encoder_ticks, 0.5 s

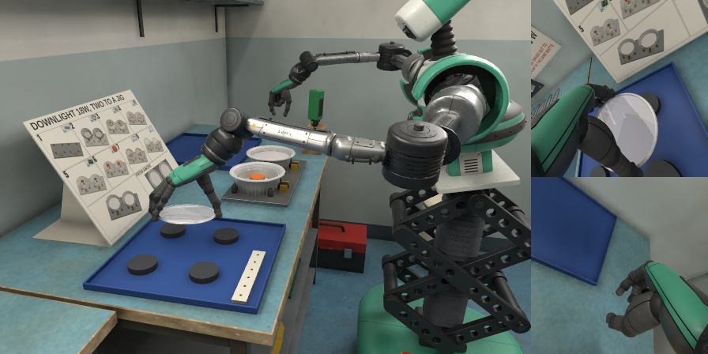R joints 127 70 -113 105 69 -62 52, 595 -336 902, 1 -1 -100, 98 -18 1, 18, tips 15 23 124, 15 70 126, 6 44 75, -10 40 66, -21 39 59. L joints 74 70 -58 88 53 -64 36, 622 470 852, 2 11 -99, -95 -30 -5, 96, tips 14 19 120, 21 -112 121, 4 -110 123, -12 -107 121, -28 -103 103. Torso joints 160. Base. Camera 279 1169 1229, 22 -91 -36, -97 -24 0
3494,2843,764,3243,2828,1347,2634,18,15,23,124,15,70,126,6,44,75,-10,40,66,-21,39,59,2895,2850,1392,3055,2655,1322,2461,96,14,19,120,21,-112,121,4,-110,123,-12,-107,121,-28,-103,103,160,0,0,2048

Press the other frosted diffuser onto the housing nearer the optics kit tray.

3493,2843,763,3242,2827,1348,2635,18,15,23,124,16,69,126,6,44,75,-10,40,66,-21,39,60,2895,2862,1391,3292,2639,1257,2436,96,12,11,122,21,-101,125,5,-105,124,-12,-104,122,-28,-102,103,160,0,0,2048
